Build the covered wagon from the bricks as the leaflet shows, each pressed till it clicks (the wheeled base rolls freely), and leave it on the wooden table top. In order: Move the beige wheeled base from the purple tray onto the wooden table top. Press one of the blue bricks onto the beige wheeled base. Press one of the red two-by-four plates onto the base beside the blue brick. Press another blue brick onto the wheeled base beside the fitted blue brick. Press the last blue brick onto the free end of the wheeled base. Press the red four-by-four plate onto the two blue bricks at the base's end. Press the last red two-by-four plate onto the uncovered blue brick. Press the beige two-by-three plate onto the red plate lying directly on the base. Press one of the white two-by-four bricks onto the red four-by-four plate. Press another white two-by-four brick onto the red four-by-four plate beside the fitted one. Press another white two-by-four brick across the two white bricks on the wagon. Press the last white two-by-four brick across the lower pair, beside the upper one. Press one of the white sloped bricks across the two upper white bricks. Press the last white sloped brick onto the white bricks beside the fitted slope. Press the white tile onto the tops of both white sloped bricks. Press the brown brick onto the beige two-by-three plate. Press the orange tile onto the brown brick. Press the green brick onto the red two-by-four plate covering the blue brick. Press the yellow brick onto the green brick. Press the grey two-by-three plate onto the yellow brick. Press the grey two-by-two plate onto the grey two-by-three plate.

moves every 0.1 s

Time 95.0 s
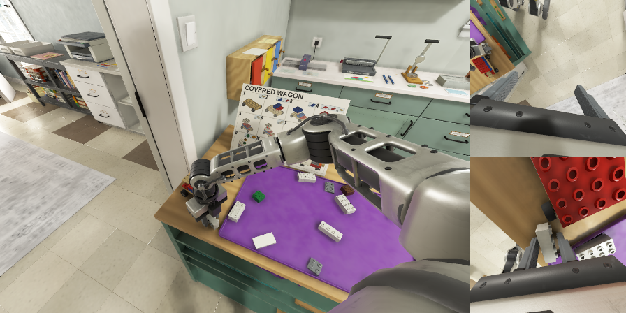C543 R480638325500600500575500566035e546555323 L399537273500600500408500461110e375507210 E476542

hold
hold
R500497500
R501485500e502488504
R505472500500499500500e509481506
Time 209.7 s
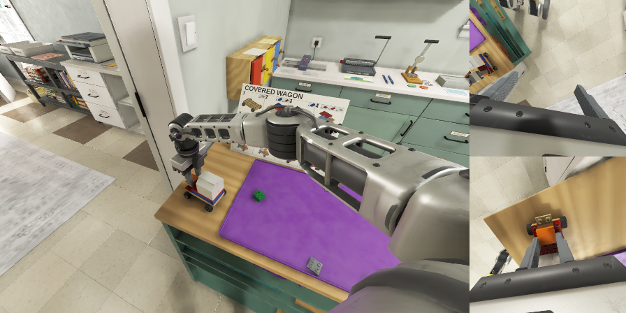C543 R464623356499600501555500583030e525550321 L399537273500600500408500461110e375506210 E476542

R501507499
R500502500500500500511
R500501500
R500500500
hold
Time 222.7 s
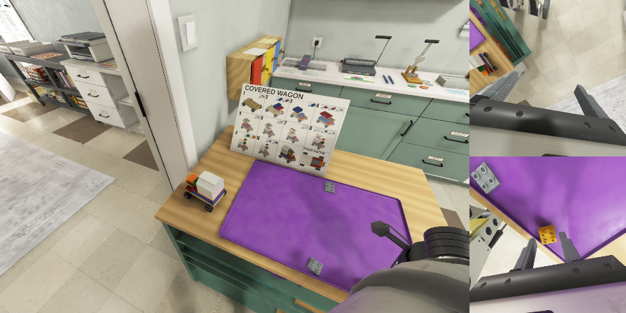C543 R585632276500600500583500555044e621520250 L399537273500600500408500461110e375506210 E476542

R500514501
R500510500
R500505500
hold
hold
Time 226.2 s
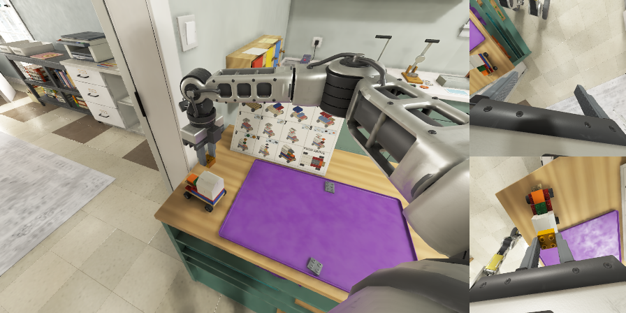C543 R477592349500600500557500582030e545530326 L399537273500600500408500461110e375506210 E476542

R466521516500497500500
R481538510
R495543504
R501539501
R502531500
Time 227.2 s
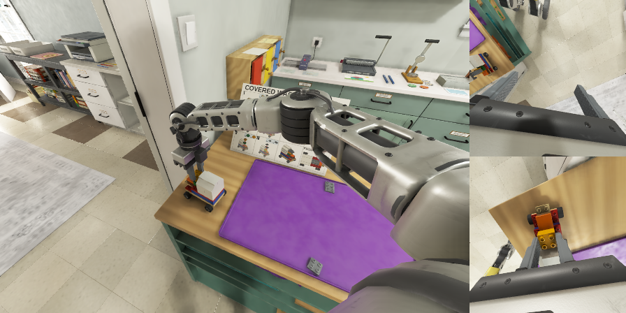C543 R468615353500600500555500584030e531543324 L399537273500600500408500461110e375506210 E476542

R503501498
R505503496501500501500
R505504497
R503503498
R501503499
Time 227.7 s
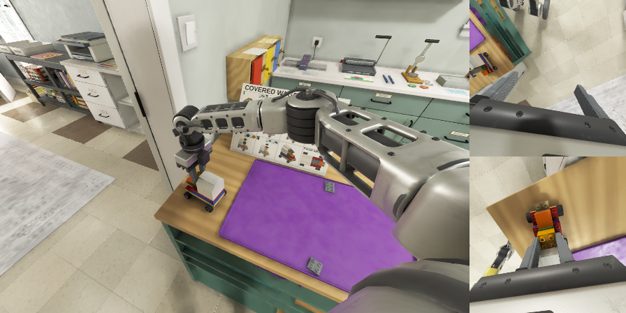C543 R470616352499600501555500583030e534543324 L399537273500600500408500461110e375506210 E476542

R500504500
R500506500
R501510499499500499500
R502512498
R503514497
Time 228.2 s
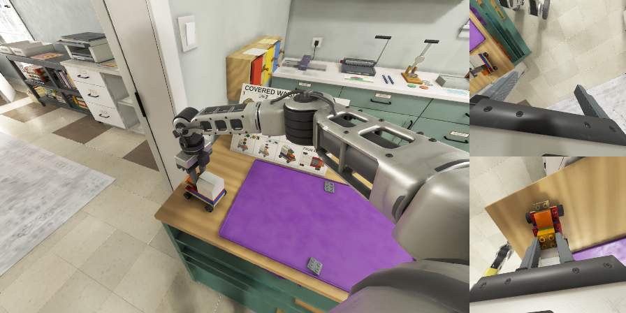C543 R469617352500600500555500583030e533544324 L399537273500600500408500461110e375506210 E476542

R502515498
R502515498
hold
hold
hold
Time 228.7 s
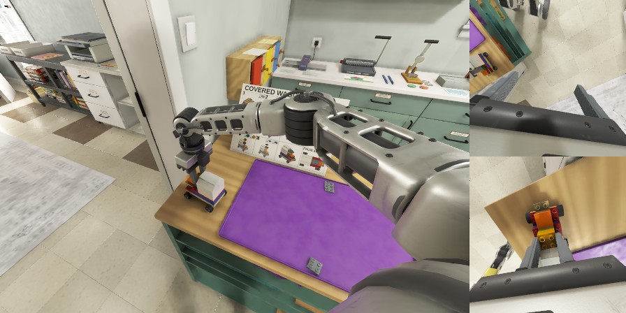C543 R469617352500600500555500583030e533544324 L399537273500600500408500461110e375506210 E476542

hold
R501508499
R500502500500500500511
R500500501
hold
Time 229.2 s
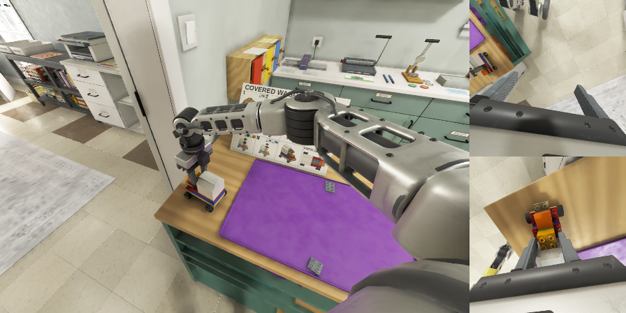C543 R470617352500600500555500583041e534544324 L399537273500600500408500461110e375506210 E476542

hold
R500497500
R500485500
R500470500500500500488
R500456500
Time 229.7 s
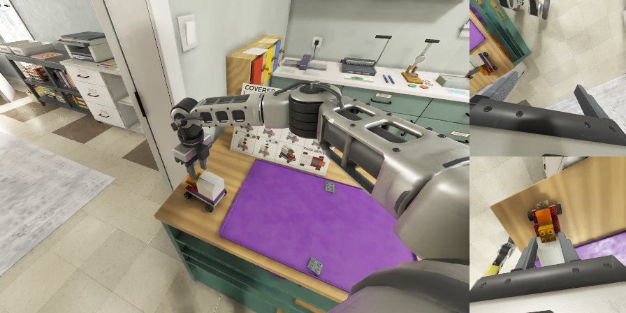C543 R470611352500600501555500583041e535540325 L399537273500600500408500461110e375506210 E476542

R504451500500501500500
R520459501500506500500
R538474501500511500500
R550493502499515500500
R554507503499517500500
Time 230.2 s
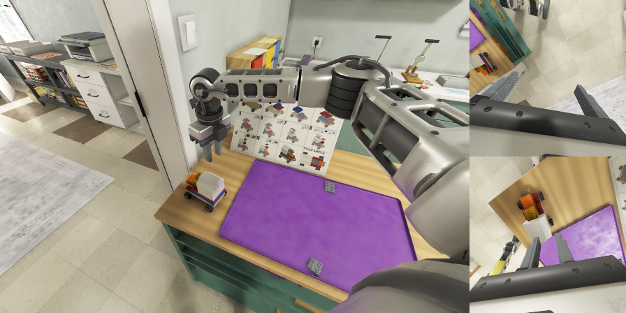C543 R483593352499600501566500575029e551532326 L399537273500600500408500461110e375506210 E476542

R555516502499517500500e548502495
R554517502499517500500
R554517502500518500500
R554518502500518500500
R554517502500518500500
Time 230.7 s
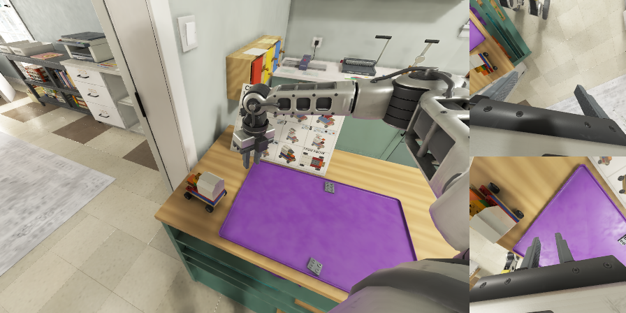C543 R516604353499600501589501546029e576534320 L399537273500600500408500461110e375506210 E476542

R555517503499518499500
R554517503499518499500
R554518502500517500500
R554517502500517500500
R554517502500518500500
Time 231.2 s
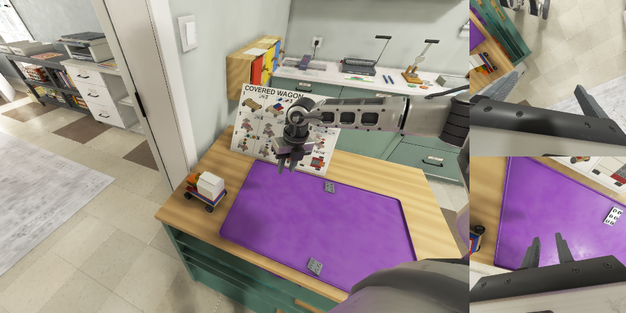C543 R545613354499600500599501515029e595536309 L399537273500600500408500461110e375506210 E476542

R554517502500518500500
R554517503500517500500
R554516503500517500500
R554517502500518499500
R553518502500518499500
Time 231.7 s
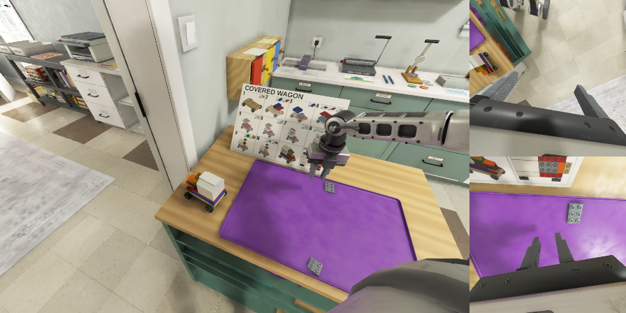C543 R571621354500600500599500485029e606537298 L399537273500600500408500461110e375506210 E476542

R549518502500517500500
R538518502500515500500
R526516501500512500500
R513510501
R504504500500502499500
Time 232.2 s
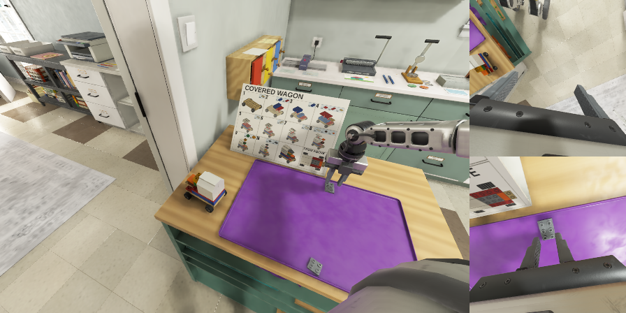C543 R589629355499600500593501462029e608538295 L399537273500600500408500461110e375506210 E476542

hold
hold
hold
hold
R499507500
R499515500
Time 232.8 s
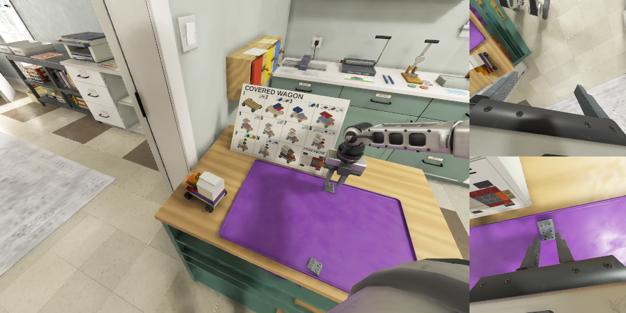C543 R589631355500600500592500462029e607538296 L399537273500600500408500461110e375506210 E476542

R500518500e494503507
R501514500
R500508501
R500504500
R500502500
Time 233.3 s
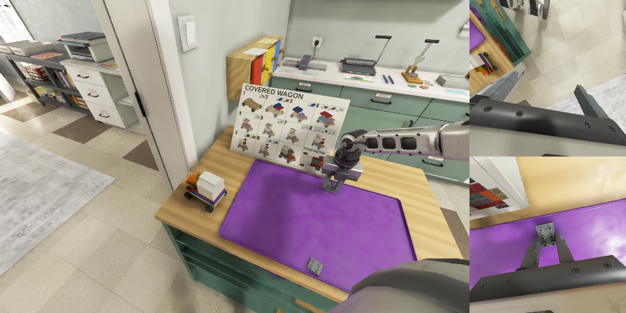C543 R589637355500600500592500462029e605540298 L399537273500600500408500461110e375506210 E476542

hold
R500500500500500500471
hold
hold
hold
R497494499500499500500
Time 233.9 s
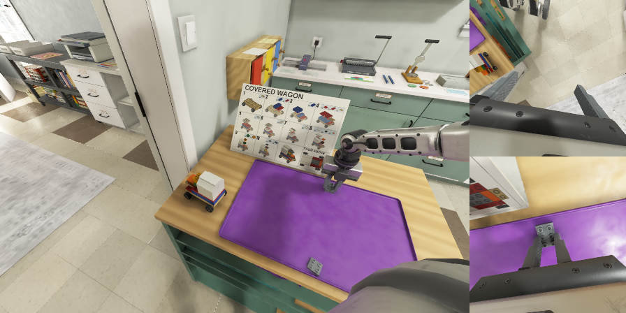C543 R589637355500600500592500462024e605540298 L399537273500600500408500461110e375506210 E476542

R490484499500496500500
R478476500500492500500
R464476499500487500500
R454479499500484500500
R449483499500483501500
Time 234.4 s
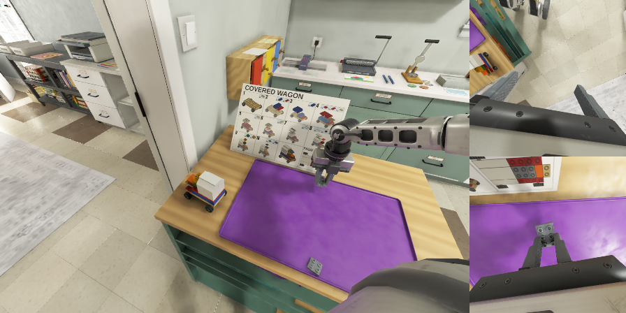C543 R577627354500600500597500476024e605538298 L399537273500600500408500461110e375506210 E476542

R448484499499483501500
R448485498499483500500
R448486498500484500500e480496520
R448486498500484500500e477496521
R449485499500483500500
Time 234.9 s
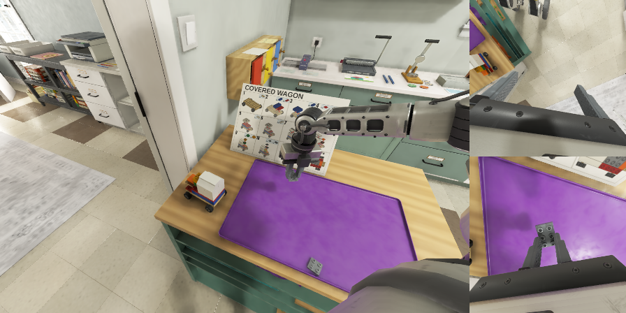C543 R550619354500600500600500507024e596537308 L399537273500600500408500461110e375506210 E476542

R448486498500483500500
R448486498500484501500
R448486499500484501500
R449485499500483500500
R449485498500483500500
